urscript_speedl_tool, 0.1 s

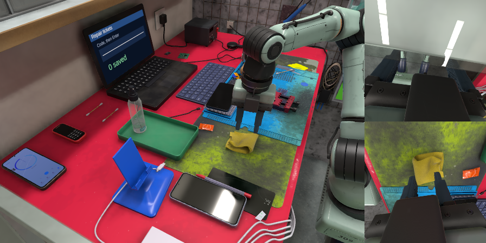R 164 446 516, 0 100 0, -95 0 31, 36. L 340 426 -14, 0 100 0, -88 0 47, 94. Camera 522, -1 64 77, 100 2 0

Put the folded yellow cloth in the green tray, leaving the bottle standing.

speedl(in_tool([-0.022, -0.002, 0.152, 0.00, 0.00, 0.00]), a=5) # right
rq_move(158) # right
speedl(in_tool([0.000, 0.000, 0.000, 0.00, 0.00, 0.00]), a=5) # left
rq_move(0) # left
